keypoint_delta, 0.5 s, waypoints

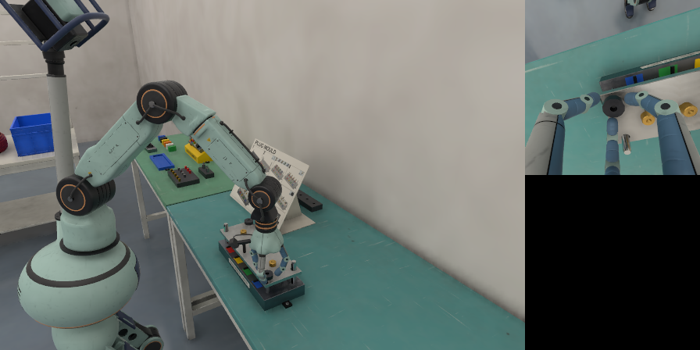R 0 654 824, 0 100 0, 30 0 95, 42, tips 0 -29 146, 25 14 146, -25 14 146. Base. Camera 765, -1 39 92, 100 2 0

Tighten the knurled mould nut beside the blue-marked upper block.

R500502500558500521442500478t500503500i498499500m502499500
